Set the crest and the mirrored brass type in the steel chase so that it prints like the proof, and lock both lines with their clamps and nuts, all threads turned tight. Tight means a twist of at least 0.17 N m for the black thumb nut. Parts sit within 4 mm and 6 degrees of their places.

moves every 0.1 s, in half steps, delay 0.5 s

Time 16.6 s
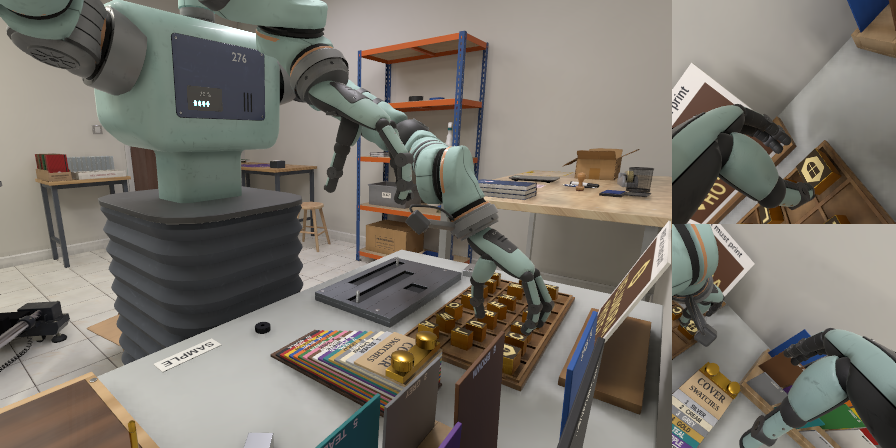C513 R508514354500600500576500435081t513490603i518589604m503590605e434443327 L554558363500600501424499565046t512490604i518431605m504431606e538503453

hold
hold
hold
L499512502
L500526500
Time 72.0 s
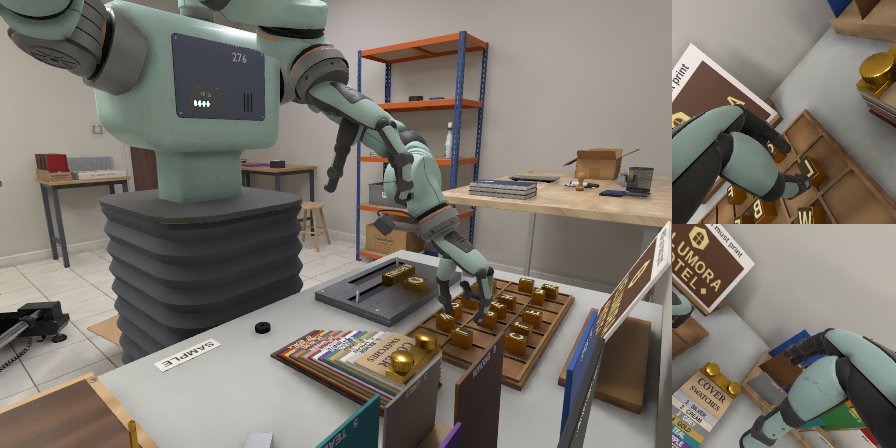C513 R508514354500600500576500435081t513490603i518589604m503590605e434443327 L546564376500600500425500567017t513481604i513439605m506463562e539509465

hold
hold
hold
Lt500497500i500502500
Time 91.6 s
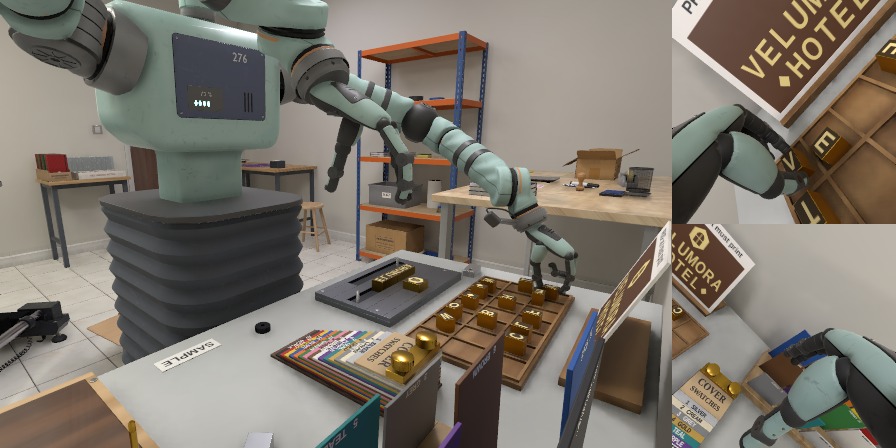C513 R509514354500600500576500435081t513490603i518589604m503590605e434443327 L601569417500600500427500568012t513478605i513443605m505464562e551492491

L396478505e497492530
L392490504503500503500
L389498505505498506500m500500498
L387498505
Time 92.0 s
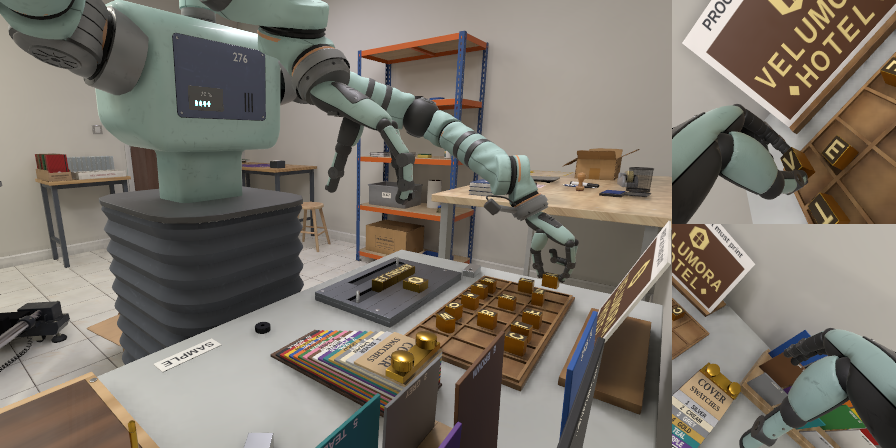C513 R509514354500600500576500435081t513490603i518589604m503590605e434443327 L599561417500600500427500568010t513477604i513444605m505464558e552488494

L387500505503498505500
L387502505503498505500m500499499
L387502505503500505500
L389502505505500504500
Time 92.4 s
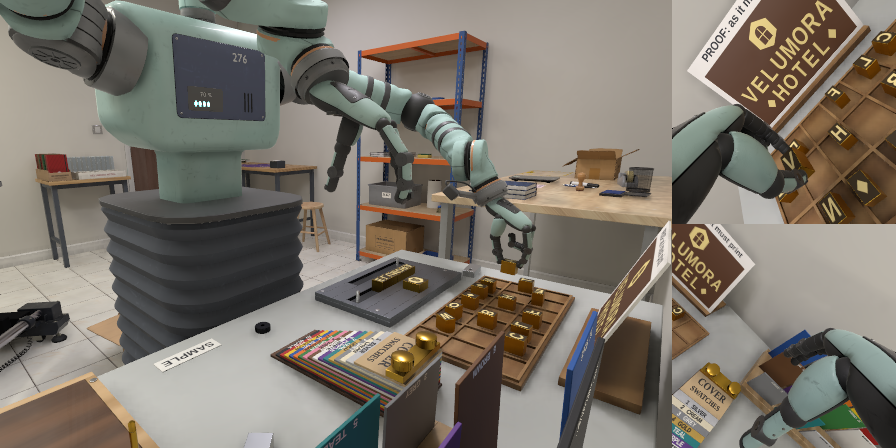C513 R508514354500600500576500435081t513490603i518589604m503590605e434444327 L575556418498600502426497568010t513476604i513443605m505464555e551486503

L389504505505498504500e489538474
L394506504503498505500e486542471
L398510504503498505500e482550471
L421520505
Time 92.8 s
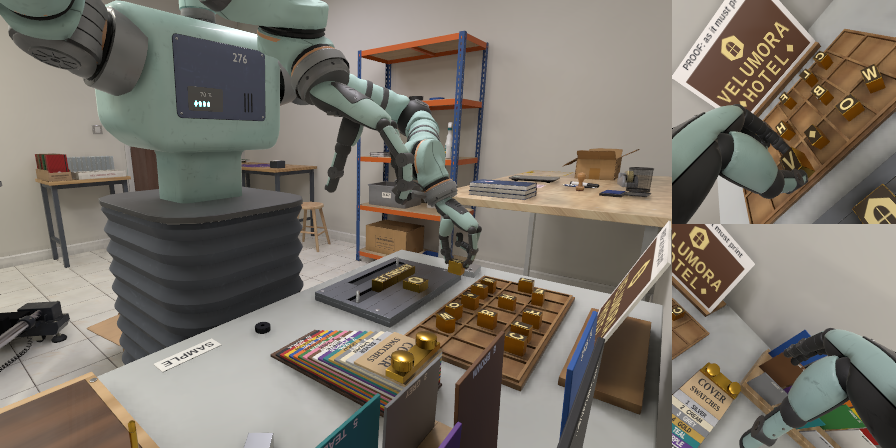C513 R509514354500600500576500435081t513490603i518589604m503590605e434444327 L550557419495600504425494566010t513476604i513443605m505463553e549491503

L455530503
L479526500
L493510502
L497500501
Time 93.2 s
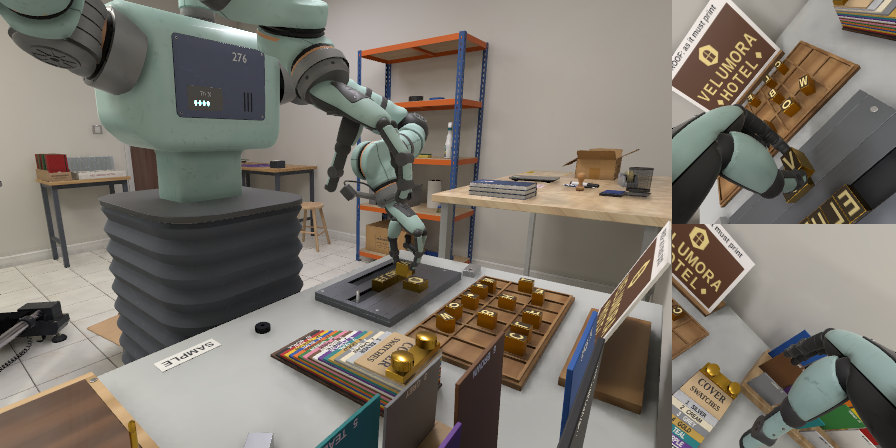C513 R509514354500600500576500435081t513490603i518589604m503590605e434443327 L530558420493600506425491565010t513476604i513443605m505463553e547498499

hold
hold
L499502502502502501500
L499508502
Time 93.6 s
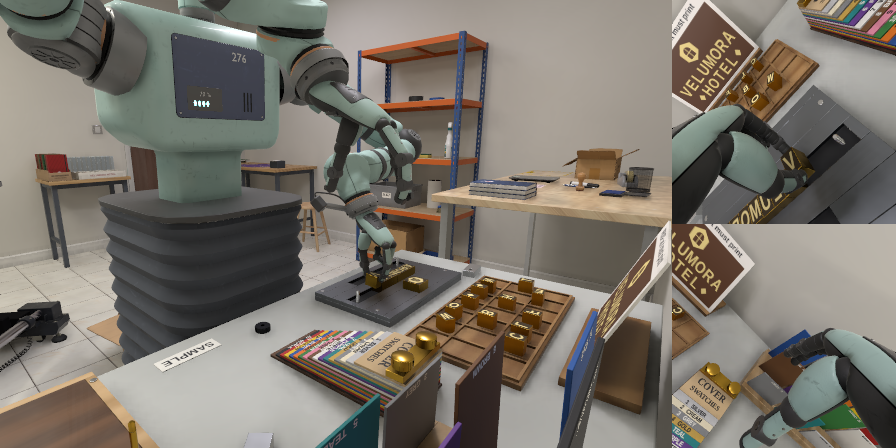C513 R508514354500600500576500435081t513490603i518589604m503590605e434443327 L518564420492599507425489565010t513476604i513443605m505463553e543507496

L499506502
L499504502
L500502500499500497500
L500500500495500494500
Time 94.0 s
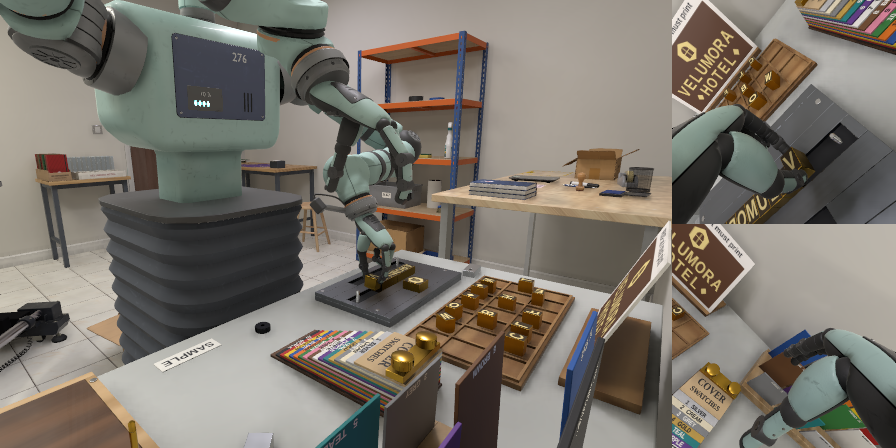C513 R508514354500600500576500435081t513490603i518589604m503590605e434443327 L518564420492599507425489565010t513476604i513443605m505463553e542507496

L497500501492500491500
L497502503490500491500
L496502505492500491500
L498500506495500494500
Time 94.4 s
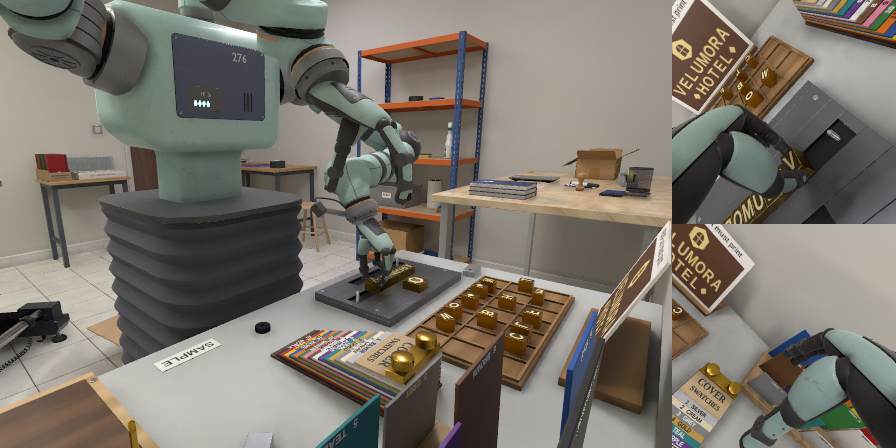C513 R508514354500600500576500435081t513490603i518589604m503590605e434443327 L518566421491599508425488565010t513476604i513443605m505463553e542507496

L500500506497500497500
L500498506
hold
L499498502
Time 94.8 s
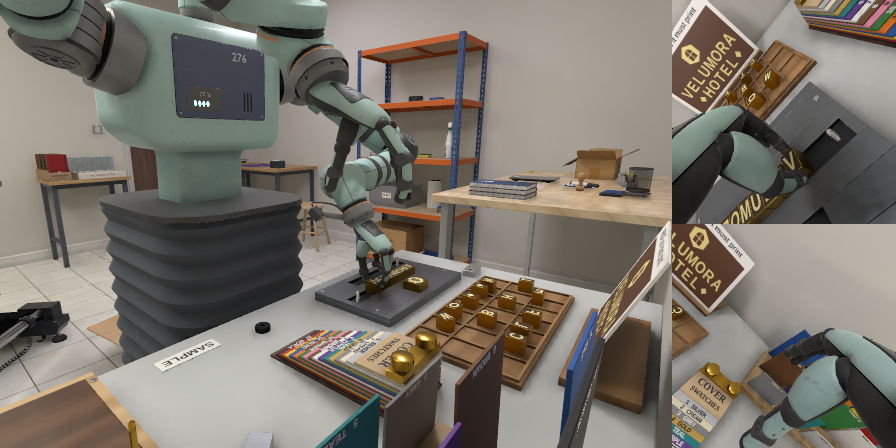C513 R508514354500600500576500435081t513490603i518589604m503590605e434443327 L518567421497600503425496566011t513477604i513444605m505463553e541509498

hold
hold
hold
hold
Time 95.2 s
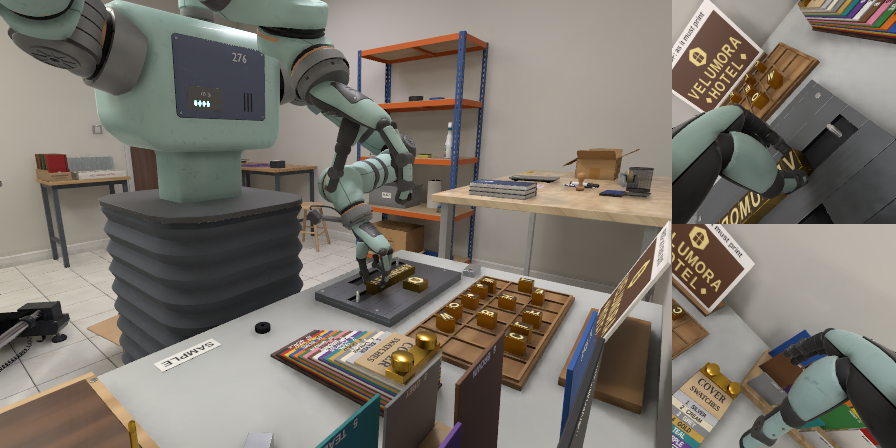C513 R509514354500600500576500435081t513490603i518589604m503590605e434444327 L519568422500600500425500566011t513477604i513444605m505463553e540510500

Lt500494499i501506499
Lt499500500i500501500
Lt500501500i500499500
Lt500501500i500498500
Lt500502500i500498500
Lt500502500i500497500
Lt500502500i500498500
Lt500503500i500499500m500501503
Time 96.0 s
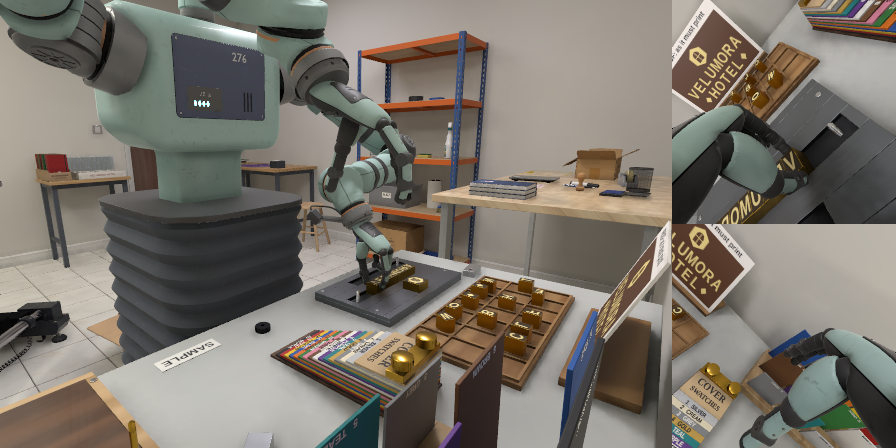C513 R508514354500600500576500435081t513490603i518589604m503590605e434444327 L519568422500600500425499566013t513478605i513443605m505463553e540510500

Lt500502500m500500505
Lm500501506
L498484499m500500505
L500462500m500500504e512484495
L521454494m500500502
L552460483m500500502
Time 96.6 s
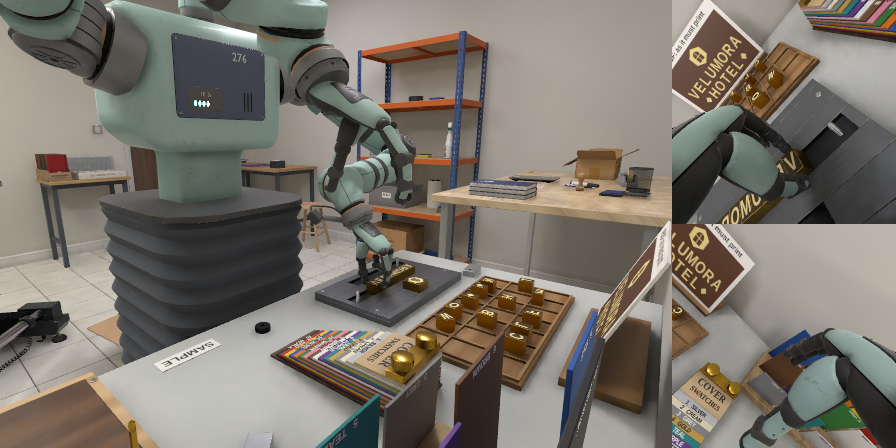C513 R508514354500600500576500435081t513490603i518589604m503590605e434444327 L519568422500600500425499566017t513481605i513440605m505463555e540510500

L571472474500502500500
L582484471500504500500
L585490470e523456493
L585494470499504497500e519462487
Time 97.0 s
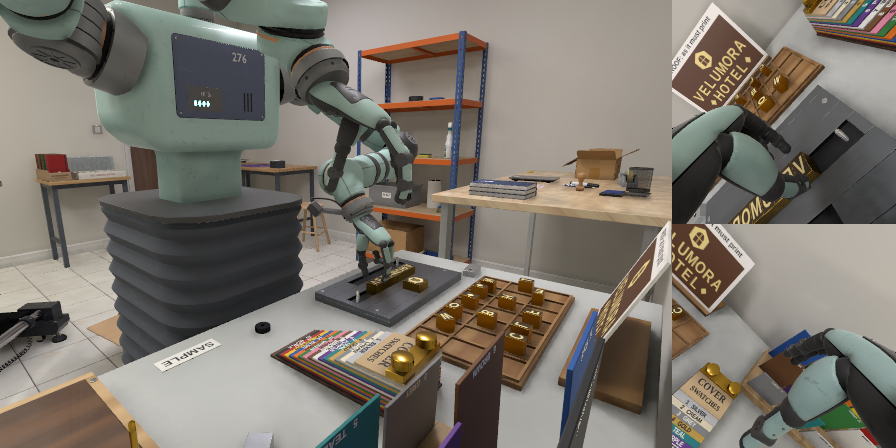C513 R508514354500600500576500435081t513490603i518589604m503590605e434444327 L521562421500600500425500566017t513482605i513440605m505464561e543506500

L582496471
L575496473498502499500
L563494478
L549494484500502500500
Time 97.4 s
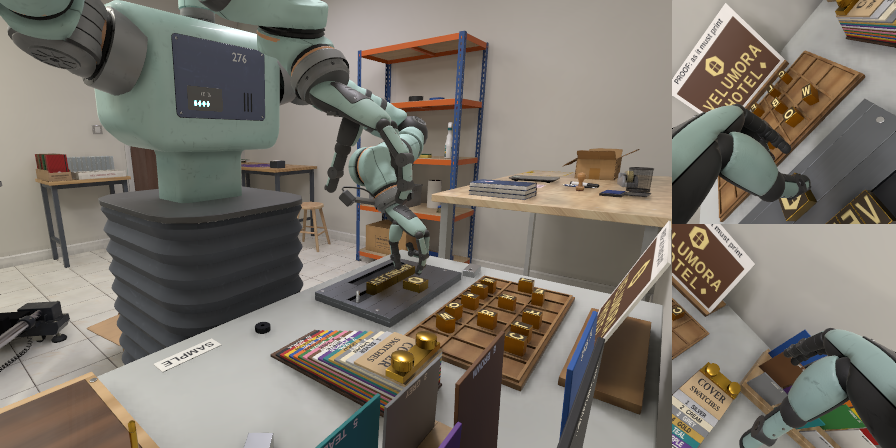C513 R509514354500600500576500435081t513490603i518589604m503590605e434444327 L536559416499600501426499567017t513482605i513440605m505464562e547499499

L530496491
hold
L500496500499500497500
hold
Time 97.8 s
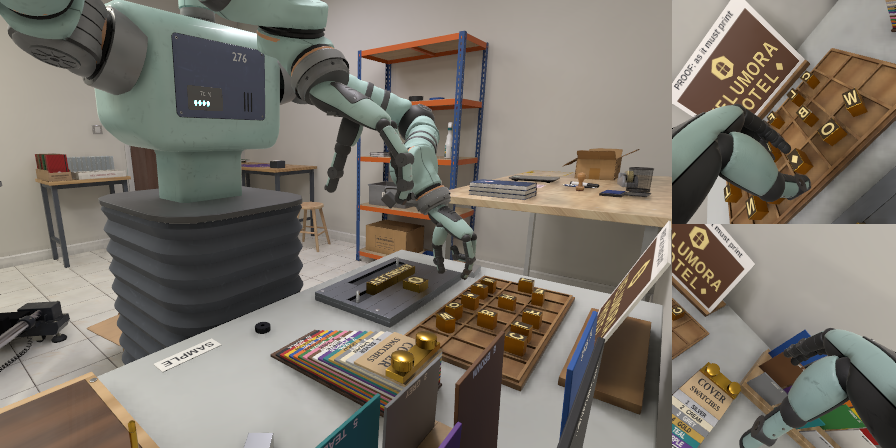C513 R508514354500600500576500435081t513490603i518589604m503590605e434443327 L556558409500600500427500569017t513482605i513440605m505464562e551491496

hold
L498512499
L498526499
L498534499
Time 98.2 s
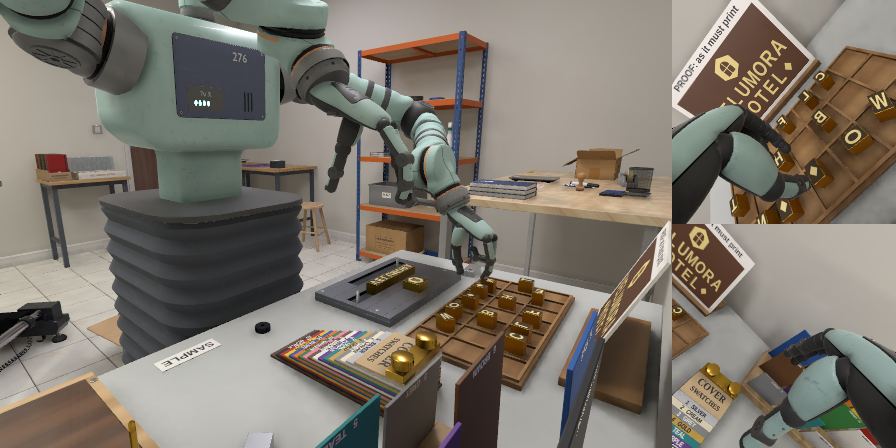C513 R509514354500600500576500435081t513490603i518589604m503590605e434443327 L560558408500600500428500569017t513482605i513440605m505464562e551490495

L497538501
L497532501
L497524501
L497512501
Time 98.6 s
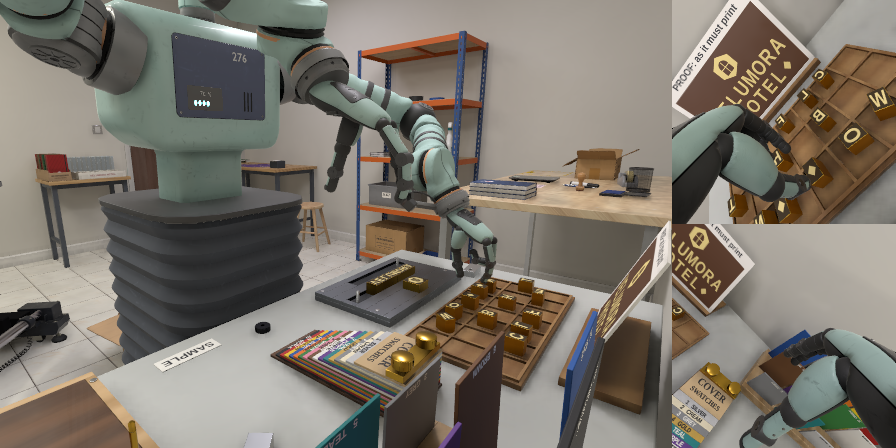C513 R508514354500600500576500435081t513490603i518589604m503590605e434443327 L560561407500600500428500569017t513482605i513440605m505464562e550492494

hold
hold
Lt500496500i500503500
Lt500495500i500505500
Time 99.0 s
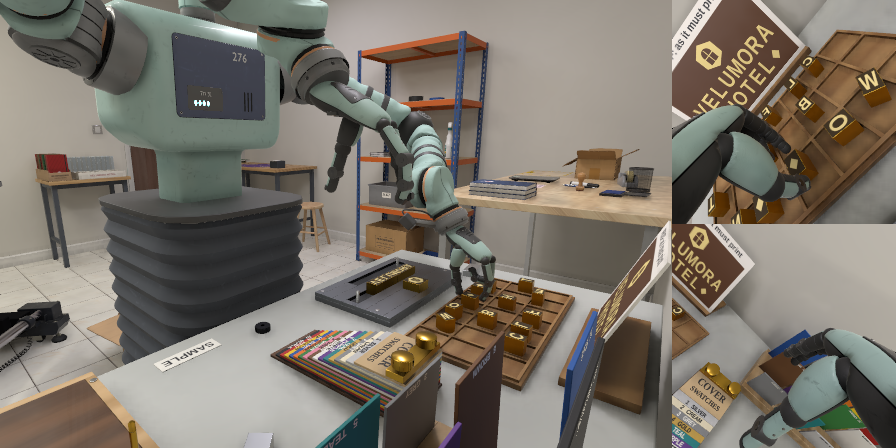C513 R508514354500600500576500435081t513490603i518589604m503590605e434443327 L560569408500600500428500569017t513482605i513440605m505464562e548497493

Lt500498500i500501500
Lt500494499i500506499
Lt501489497i502510497m500500498
Lt501486496i502514496m500500497
L498492499e506492494
L498468499t501487496m500500497
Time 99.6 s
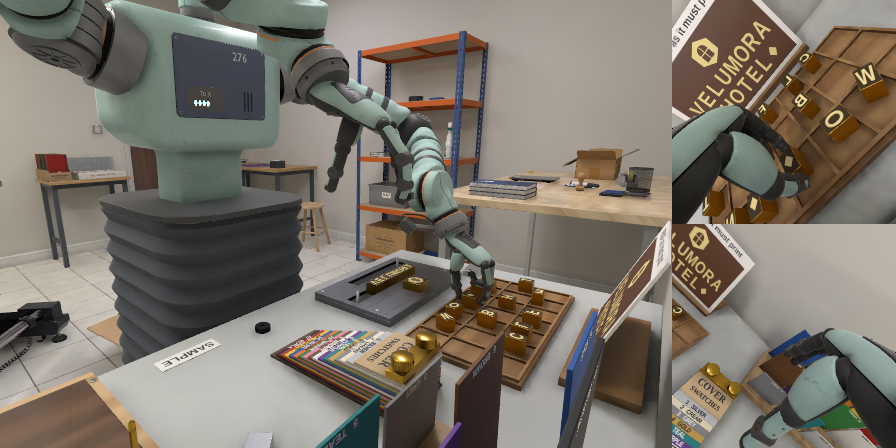C513 R508514354500600500576500435081t513490603i518589604m503590605e434443327 L560569408500600500428500569013t513479605i513442605m505464562e548497493

L493446502m500500497
L467444517502500501500
L437452533503498503500m500500497
L418470541505496504500
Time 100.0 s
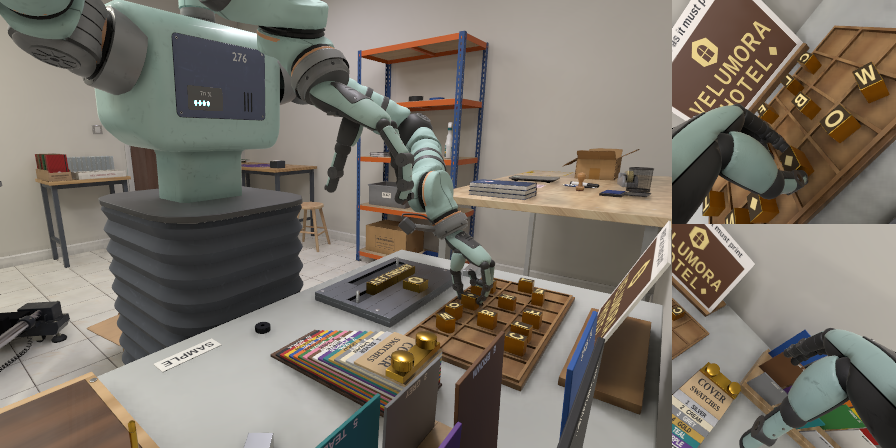C513 R509514354500600500576500435081t513490603i518589604m503590605e434443327 L560569408500600500428500569010t513477604i513444605m505464559e549497493

L410488545505496504500e494506519
L406498546505498504500m500499498e491512516
L405500548506498506500e488522513
L405504548506498506500e484532512
